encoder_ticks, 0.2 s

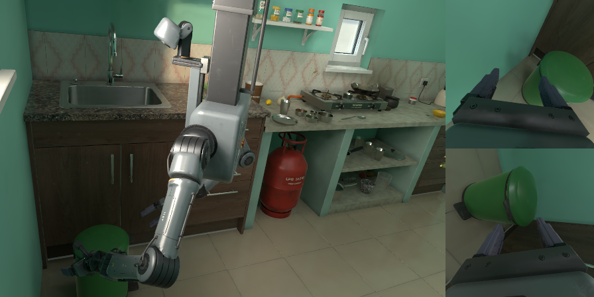R joints -30 30 -33 103 6 -5 100, 306 -118 447, 72 46 -52, 44 28 85, 70. L joints -5 50 -43 95 6 -9 -134, 449 260 463, 75 -34 -57, -38 -92 6, 83. Torso joints 183. Base. Camera -170 1155 1481, 11 -90 -41, -97 -18 13
1712,2386,1677,3220,2112,1992,3181,70,1987,2611,1560,3133,2115,1944,518,83,183,0,0,2048

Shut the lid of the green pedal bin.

1711,2389,1676,3226,2115,1985,3181,70,1988,2612,1560,3133,2115,1944,519,83,183,0,0,2048
